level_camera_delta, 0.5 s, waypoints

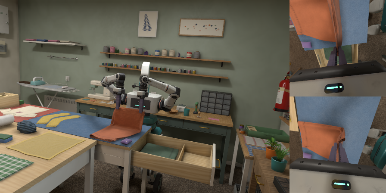R -192 401 1656, -2 100 -6, 34 6 94, 9. L 1 402 1588, -1 100 -5, 34 5 94, 8. Base. Camera 724, 1 17 98, 100 -8 0

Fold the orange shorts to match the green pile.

R481499450500500500496 L482499449500500500496 B500500500
